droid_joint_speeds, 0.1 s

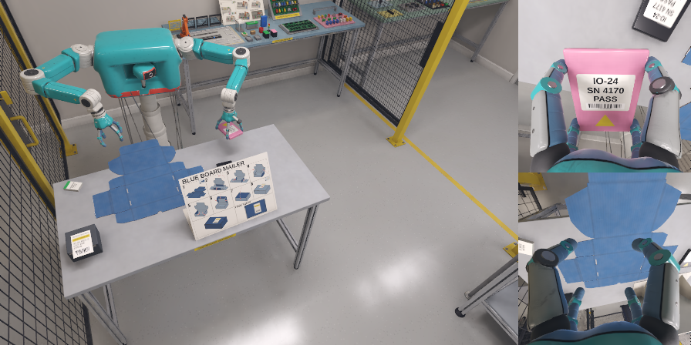R joints 84 56 -75 100 93 -73 12, 499 -168 1071, 15 18 -97, 62 75 24, 99, tips 0 -56 123, 56 0 123, 0 56 123, -56 0 123. L joints 64 76 -69 94 -89 80 11, 467 416 995, 0 0 -100, 93 -36 0, 125, tips 0 71 123, 67 0 124, 0 -67 124, -69 0 124. Torso joints 528. Base. Camera 1853 124 2185, -64 22 -74, 27 96 5

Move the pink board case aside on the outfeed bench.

[-0.29, -0.06, -0.02, -0.15, -0.28, 0.40, -0.23, 0.21, 0.000, 0.000, 0.000, 0.000, 0.000, 0.000, 0.000, 0.000, 0.000, 0.000, 0.000, 0.000, -0.28, -0.02, -0.04, -0.55, -0.01, -0.28, -0.60, 0.13, 0.000, 0.000, 0.000, 0.000, 0.000, 0.000, 0.000, 0.000, 0.000, 0.000, 0.000, 0.000, 0.000, 0.000, 0.000, 0.00]
